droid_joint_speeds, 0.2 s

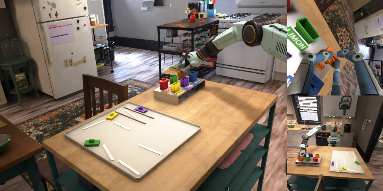R joints 31 67 44 59 33 -15, 775 -342 116, 77 4 -63, 36 -85 38, 16, tips 0 -14 143, 12 7 145, -15 15 145. Torso joints 306. Base. Camera -37 828 574, 64 -65 -40, -73 -68 -6

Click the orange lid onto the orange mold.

[0.00, 0.02, -0.02, 0.00, 0.00, 0.00, 1.00, 0.000, 0.005, -0.001, -0.011, -0.002, 0.000, 0.012, 0.003, -0.003, -0.001, 0.000, 0.000, 0.00]
